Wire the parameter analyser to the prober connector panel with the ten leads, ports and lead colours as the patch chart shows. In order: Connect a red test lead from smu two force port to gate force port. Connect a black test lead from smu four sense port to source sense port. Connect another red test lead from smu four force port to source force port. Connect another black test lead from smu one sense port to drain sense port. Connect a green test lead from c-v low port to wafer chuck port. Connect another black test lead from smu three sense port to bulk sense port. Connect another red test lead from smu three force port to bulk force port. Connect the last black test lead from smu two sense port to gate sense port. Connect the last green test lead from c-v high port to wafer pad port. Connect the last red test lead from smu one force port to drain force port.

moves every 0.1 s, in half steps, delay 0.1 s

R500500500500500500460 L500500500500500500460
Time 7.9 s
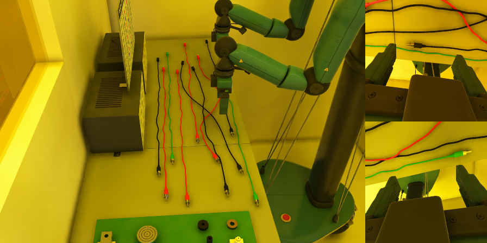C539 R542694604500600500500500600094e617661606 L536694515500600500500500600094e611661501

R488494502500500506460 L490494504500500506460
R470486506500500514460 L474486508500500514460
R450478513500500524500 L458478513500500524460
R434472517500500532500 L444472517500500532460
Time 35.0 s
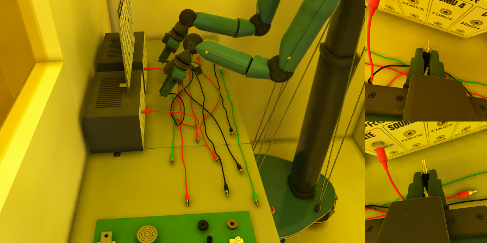C539 R475696603448585504506499600013e583660615 L480695535449585489481501598012e585658518

R464564494500486498500 L460568506502514498500
R468550496500492500500 L466552500500510500500
R480530499500496500500 L480532499
R494510502 L494512498
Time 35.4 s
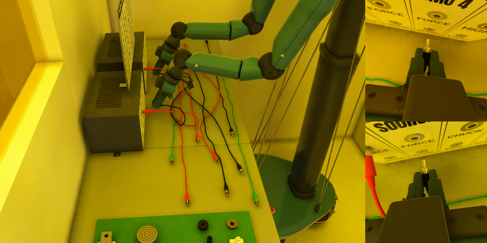C539 R466712601450587497494500600013e575658614 L471712537450587496493501600012e578656519

hold
hold
hold
R500500500
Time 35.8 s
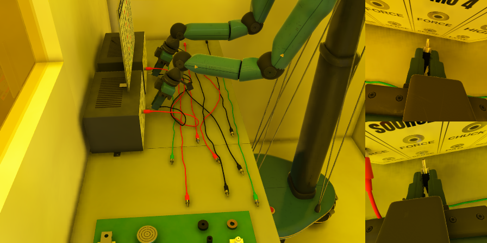C539 R466712602450587497494499600013e574657614 L470712537450586496493500600012e577655519

L498500500
L496500500
L498500500
hold
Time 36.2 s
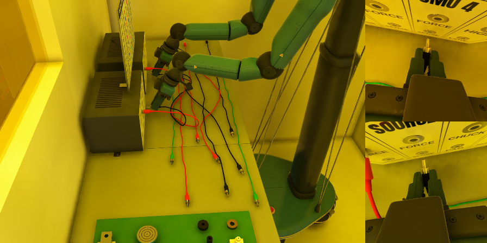C539 R466712602450587497494499600013e574657614 L470712537450587496493500600012e576655519

hold
hold
R492500500 L492498500
R484500499 L486498499
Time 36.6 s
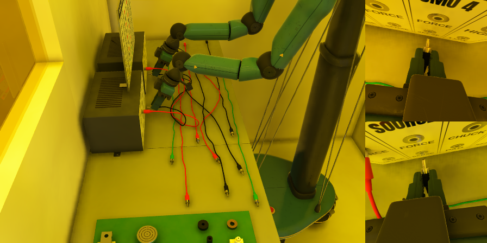C539 R466712602450587497494499600013e574657614 L470712537450587496493500600012e576655519

R482500499 L484500499502502500500
R484500499 L484502497
R480498499 L480498497500500500500
R476496499 L476498499
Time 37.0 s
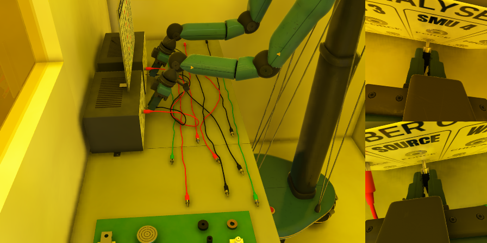C539 R463713601451587497493500600013e571656614 L467712537450587498494499600012e573654519

R470496500 L470498498
R466496498 L468498498
R466496498 L470500498
R470498500 L474500499
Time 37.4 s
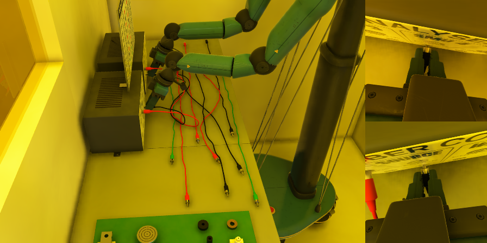C539 R461712601453588497494500600013e566654613 L464712537452588497494500600012e568652520

R484498501 L492500500
R498500502 L504500500
R502498500 L506498500
R502498500
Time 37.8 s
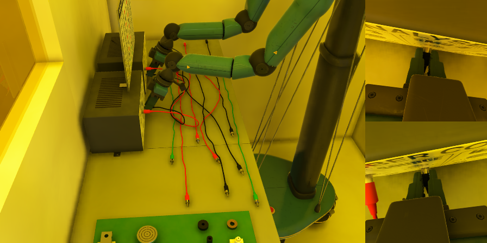C539 R460712601451587497494500600013e568655614 L464712537451587497494500600012e570652520

hold
hold
hold
hold
R504496502
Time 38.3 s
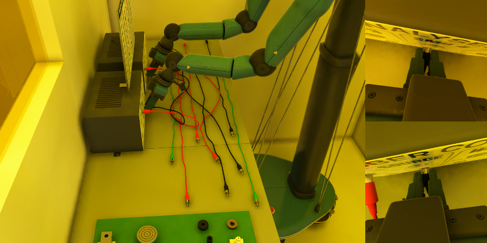C539 R460712601450587497494500600013e568655614 L464712537450587497494500600012e570653520

hold
R506496502
R506496502500500502500
hold
R506496502500500500512 L504498500500500500512
R504496502 L502498500
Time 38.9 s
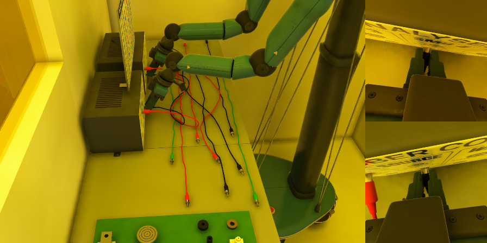C539 R460712601450586497493500600013e569655614 L464712537450587497494500600012e571653520

R502496502 L498498500
hold
hold
L500500500
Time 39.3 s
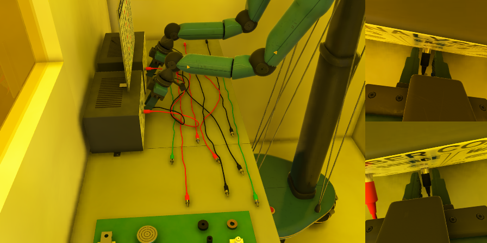C539 R460712601450587497493500600025e568655614 L463712537450587497494500600024e570652520

hold
hold
R500500498
hold
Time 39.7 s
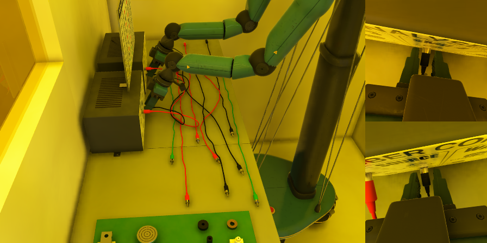C539 R460712602450587497493500600025e568655614 L463712537450587497494500600024e570652520

hold
hold
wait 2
R498500500 L502498500
hold
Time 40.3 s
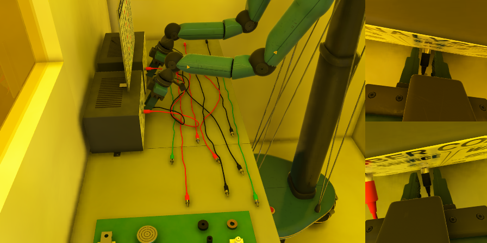C539 R460712601450587497493500600025e568655614 L463712537450587497494500600024e570652520

hold
R500500500
hold
R502498500 L502498500
R510488501 L510488501
R524474501500502500500 L524474501500498500500
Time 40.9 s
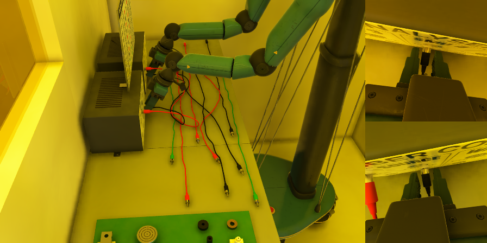C539 R460712601450587497493500600025e568655614 L464712537450587497494500600024e570652520

R540450502500510500500 L542452502500492500500
R554432503500518500500 L556432503500482500500
R554436505500526500500 L561430491500474500500
R546450506500534500500 L557438475498468500500
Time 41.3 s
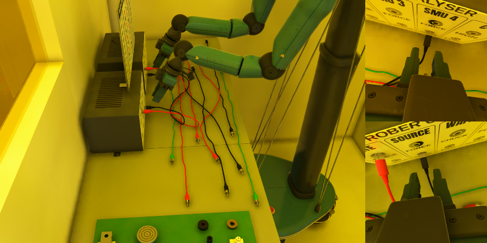C539 R470700602450587502503500600025e576658614 L474700537451587493484499599024e578656519

R534466506500536500500 L545462450498464500500
R526482505500536500500 L530490429500462500500
R518490507500538500500 L520506415500462498500
R518492507500538498500 L519508409500462500500
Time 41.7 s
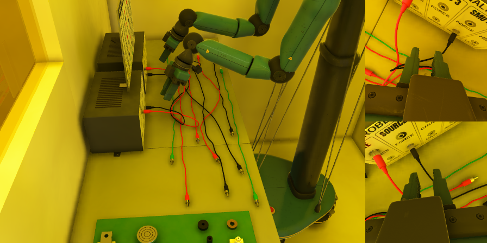C539 R477694603452586515530500595025e581659613 L483694525454587479458500591024e585658517

R518492507500536500500 L521510407500462500500
R518494509500536500500 L523512409500464500500
R518498509500536500500 L521510409498464500500
R516500507500536500500 L521510411498464500500
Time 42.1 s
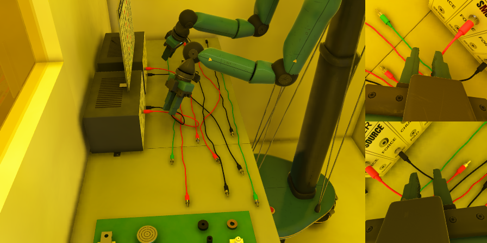C539 R481692605458587528556501583025e580659612 L487696504462587468434499575024e588659514

R514502507500536498500 L521512411500462500500
R514502507500536498500 L521512409500462500500
R516502507502538500500 L521510411498464500500
R516502507502538500500 L523510411498464498500
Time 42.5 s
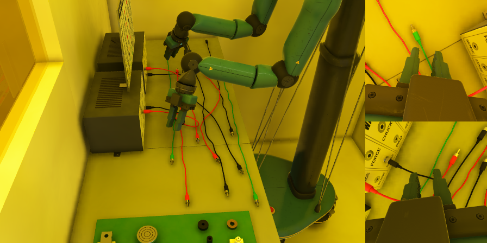C539 R484693607468587538577500564025e577658610 L492699484473587458416499554024e587659511

R516504507500536500500 L523510411500464500500
R516506507500536500500 L521510411500464500500
R518508505500536500500 L523510413500464500500
R516510505500536500500 L523510413498464500500
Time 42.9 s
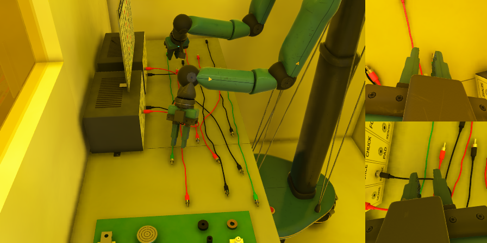C539 R488694608480586546592500539025e574657608 L497701464486587453404500528024e584658507

R516518505500536500500 L523516409498464500500
R518530507500536500500 L523520407500466500500
R516544507500528500500 L522522419500472500500
R514552505498520500500 L517520437500480500500
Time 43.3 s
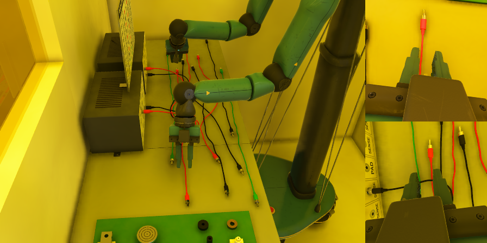C539 R491700610493586550599500513025e571655607 L502705444499587450400500502024e578656500

R510536503498512500500 L510512464498490500500
L505502490498496500500
R500500500500500500500
L500498502
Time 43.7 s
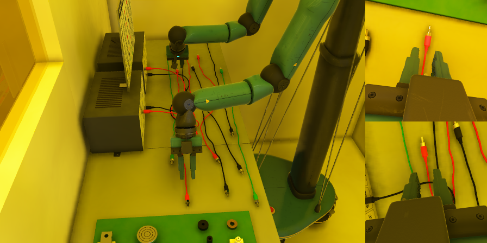C539 R493706610497587550600500505025e570655607 L504708437503587450400500494024e576654497

R500500502 L500502500
R499512514 L501512490
R498528530 L499526478
R498542546500498500500 L500540470500498500500
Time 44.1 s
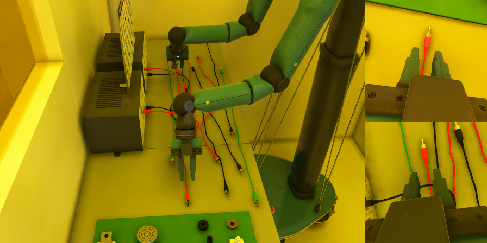C539 R493708612497587550600500506025e570655608 L504710435503586450400500494024e576654497

R497548556 L498546466
R497548548 L499542472500498500500
R498544534 L501534480
R499532520 L501526488
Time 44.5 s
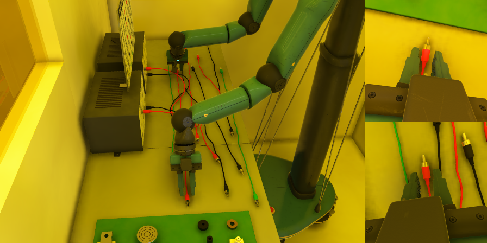C539 R492718623497587550600500506025e571656611 L504719429504586450400500493024e572652493

R499522510 L500518494
R500510504 L502508498
hold
hold
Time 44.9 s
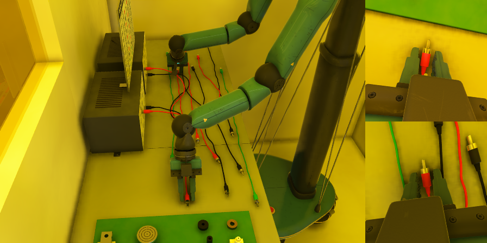C539 R492723625497587550600500506025e570656612 L504723428504586450400500493024e570651491

R500500500
hold
hold
hold
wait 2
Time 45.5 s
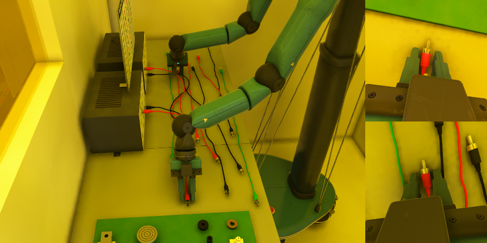C539 R492723625497586550600500506025e570656612 L504723428504586450400500493024e570651492

hold
R500500500500500500482 L500500500500500500482
hold
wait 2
R500500500
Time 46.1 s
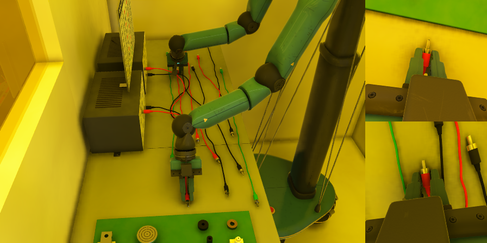C539 R492723625497586550600500506013e570656612 L504723428504586450400500493013e570651492

hold
hold
hold
hold
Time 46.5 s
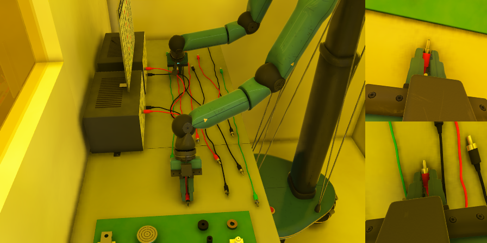C539 R492723625497586550600500506013e570656612 L504723428504586450400500493012e570651492

R500484494500492500500 L500480504500508500500
R501464490500484500500 L499460514500518500500
R505448486500478500500 L502442530500526500500
R507436482502472500500 L506430546498530502500
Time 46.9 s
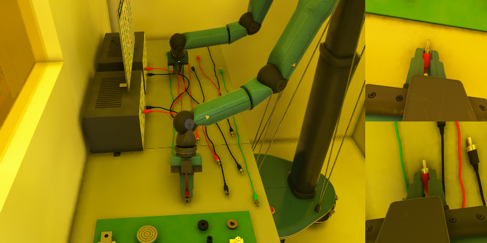C539 R492719624493587550599500513013e573657612 L503718429500587450400500499012e574653493

R511428483504470502500 L507428562496528502500
R513424485506472504500 L506432572494526502500
R513422485508472504500 L504434576494524504500
R513422485508472504500 L504436578494524504500
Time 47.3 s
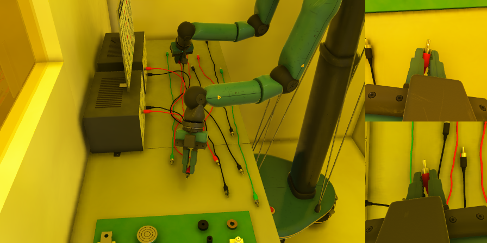C539 R494703620481585549594502534013e582659613 L505703442488585449402499521012e586658502

R513424485508472504500 L506436578494524502500
R515422485508472502500 L506434576494524502500
R515422483506472504500 L506434578494524504500
R513424483506472504500 L506436578494524504500
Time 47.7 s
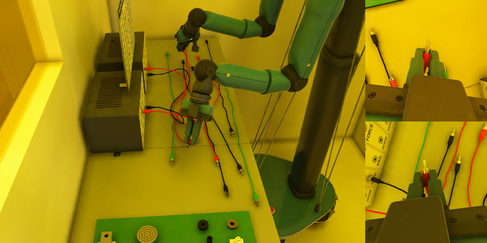C539 R497686616467581548584502554013e588660613 L506688459476582448408498539012e595661507

R511426483508472504500 L506436578496524502500
R511430485506472502500 L506434578496524502500
R505440484506472502500 L504436578494524502500
R497452484504472502500 L504436580494524504500
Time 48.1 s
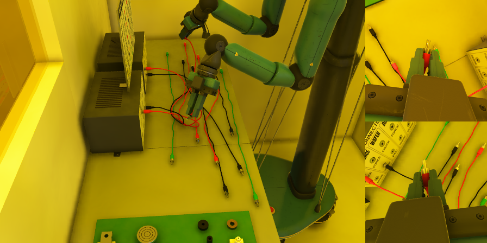C539 R500669612455578543570502571013e591661614 L508674477465579450417498555012e600661510

R491468483502470500500 L500440584496526502500
R485480485502470498500 L493450590496530500500
R477494487502472496500 L479468591498532500500
R471508486500472496500 L467490592500534496500
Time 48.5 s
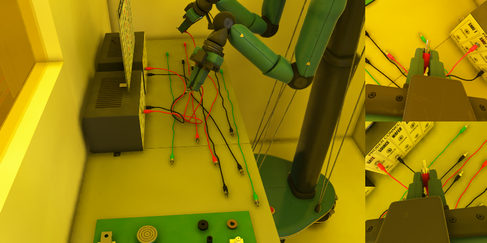C539 R498661609446577533552500585013e591661614 L508661495454577455430500571012e600661512

R465524486498470494500 L457514588502536494500
R459534488496470492500 L450532579502534492500
R455544488496472492500 L444546573505532490500
R453550488496472492500 L440556569507532490500
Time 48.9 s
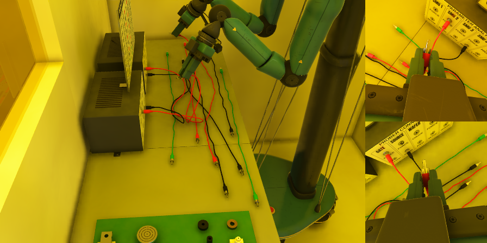C539 R490666606444580520532498595013e588660614 L499663514447579468451502587012e594660515

R452554490496472492500 L441560565507532490500
R450554489497474490500 L441560565507532490500
R452556490498476492500 L441560561504530492500
R452560492498476494500 L443562553504528492500
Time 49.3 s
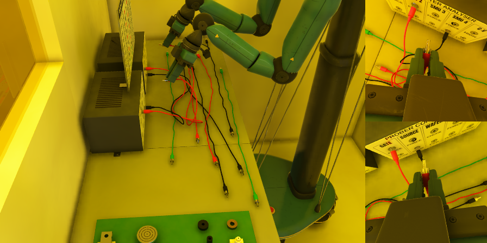C539 R479678603447585507511499599013e582659614 L486676529448584484473501596012e586659517

R456560494498482496500 L446566535504524494500
R462556496498488498500 L451566517502518498500
R470548496500490500500 L462558506502510500500
R480538499500494500500 L472544501502506500500
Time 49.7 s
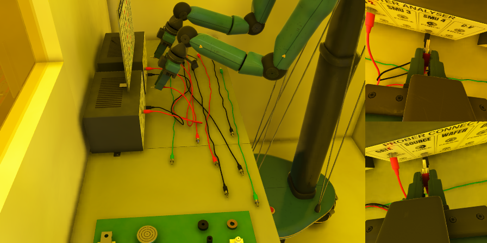C539 R469691602450587498497500600013e576658614 L474690537450587495491501600012e579656519

R490518499 L486524497
R498504500 L496506498
hold
hold
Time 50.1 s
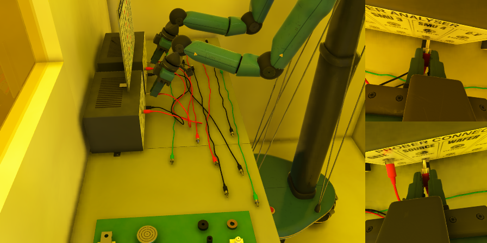C539 R466696601450587497494500600013e574657614 L470696537450587497493500600012e576655519

hold
hold
L498500500
R494500500 L490500497
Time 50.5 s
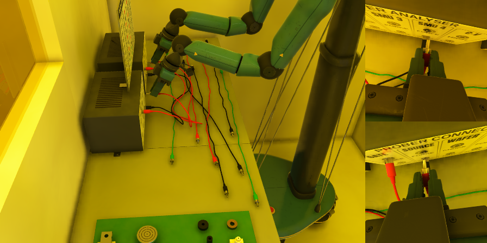C539 R466696602450587497494500600013e574657614 L470696538450587497493500600012e576655519

R486498499 L484498497
R482498499 L482500499
R482500499 L482500499
R480500499 L480498499
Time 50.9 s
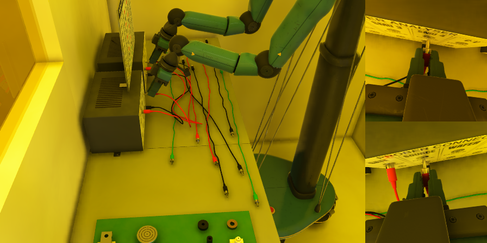C539 R464696601450587497494500600013e571656614 L467696537450587497493500600012e574654520

R476498499 L478498499
R466500500 L470498498
R462500500 L466498498
R472500501 L472498499
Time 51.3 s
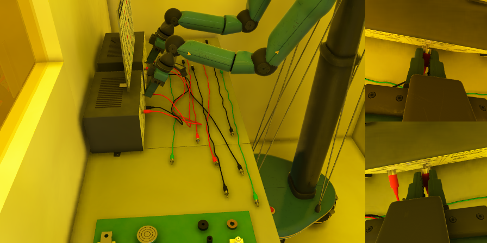C539 R461696601451587497494500600013e567655614 L464696537451587497494500600012e569652520

R480500501 L478498499
R494500502 L494498500
R504500502 L504498500
R506500502 L506498500500500504500
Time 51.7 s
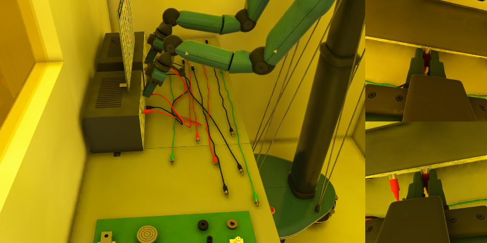C539 R460696601451587497494500600013e566654614 L463696537451587497494500600012e569652520

hold
hold
hold
R500500502500500500512 L500498500500500500512
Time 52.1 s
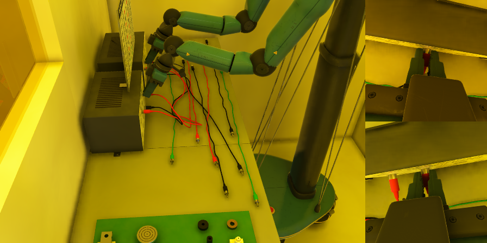C539 R460696601450587497494500600013e568655614 L463696537450587497494500600012e570653520

R498500502 L498498500
hold
L498498500
hold
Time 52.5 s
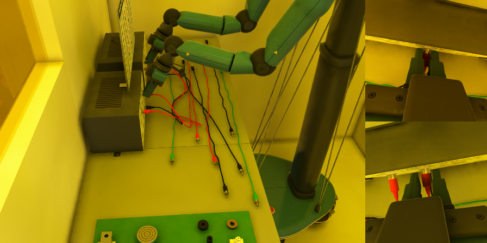C539 R460696601450587497494500600025e568655614 L463696537450587497494500600012e570652520

R500498498
hold
hold
hold
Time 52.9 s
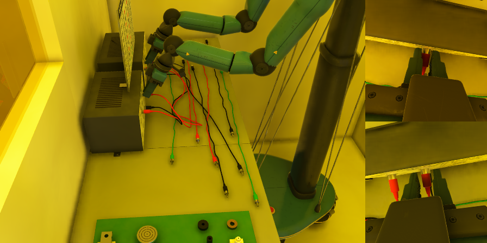C539 R460696601450587497494500600025e567655614 L463696537450587497494500600024e570652520

hold
hold
hold
hold
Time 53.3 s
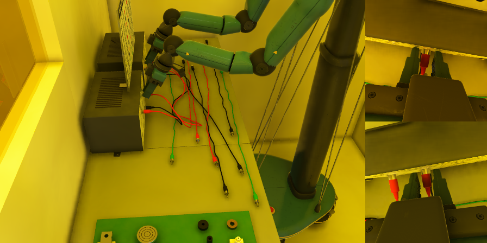C539 R459696601450587497494500600025e567655614 L463696537450587497494500600024e570652520

hold
hold
hold
hold
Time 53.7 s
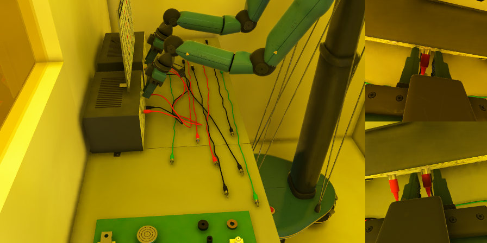C539 R459696601450587497494500600025e567655614 L463696537450587497494500600024e570652520

hold
hold
hold
hold
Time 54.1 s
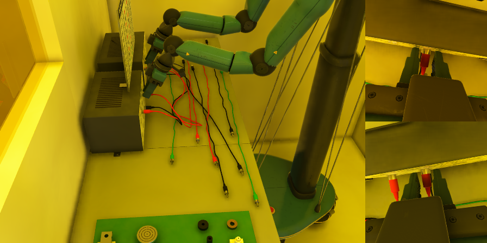C539 R459696601450587497494500600025e567655614 L463696537450587497494500600024e570652520

hold
hold
hold
hold
hold
